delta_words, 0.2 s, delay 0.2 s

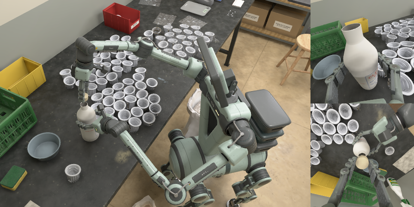R -277 851 837, -16 98 -7, -10 -9 -99, 37. L -284 1003 835, -70 42 58, 64 0 77, 82. Camera 1140, 3 73 68, 100 -4 0

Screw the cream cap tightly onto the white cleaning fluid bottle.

R down 26 tipaway 0 close 9 L down 1 away 1 tipaway 0 close 5
